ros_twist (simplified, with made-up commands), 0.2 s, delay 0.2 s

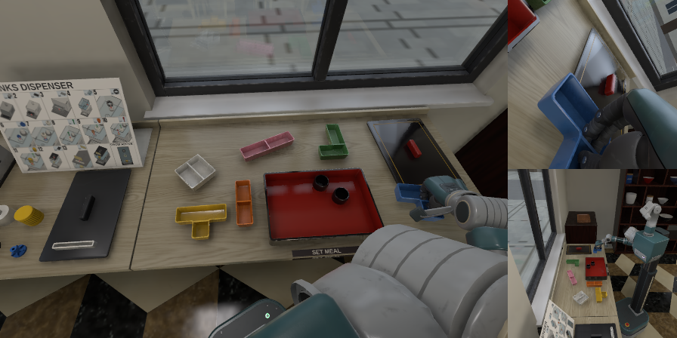R 131 -613 96, -11 -31 -94, 86 -51 7, 0, tips 16 39 124, 24 53 125, 6 52 125, -10 43 56, -22 42 51. Base. Head -29 56. Camera 110 -40 702, 49 -27 -83, -49 -87 0

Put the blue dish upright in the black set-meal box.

twist: {linear: {x: 0.185, y: 0.118, z: 0.004}, angular: {x: 0.03, y: -0.02, z: 0.20}}
gripper: {position: 0.000}
thumb: {thumb_x: 0.000, thumb_y: 0.000, thumb_z: 0.000}
index: {index_x: 0.000, index_y: 0.000, index_z: 0.000}
middle: {middle_x: 0.000, middle_y: 0.000, middle_z: 0.000}
ring: {ring_x: 0.000, ring_y: 0.000, ring_z: 0.000}
little: {little_x: 0.000, little_y: 0.000, little_z: 0.000}
cmd_vel: {linear: {x: 0.000, y: 0.000}, angular: {z: 0.00}}
head: {pan: 0.00, tilt: 0.00}
